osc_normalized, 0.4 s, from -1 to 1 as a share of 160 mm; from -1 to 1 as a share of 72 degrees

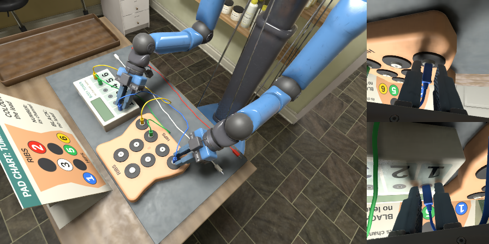R 588 -226 82, 65 13 -75, -19 98 0, 21. L 606 69 80, 53 -40 -75, 60 80 0, 21. Base. Camera 834 177 686, -48 -26 -84, -64 76 12

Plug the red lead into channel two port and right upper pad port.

[-0.085, -0.017, 0.228, -0.034, 0.016, 0.021, 0.56, -0.068, 0.047, 0.116, 0.039, -0.001, -0.023, 0.56, 0.000, 0.000, 0.000]
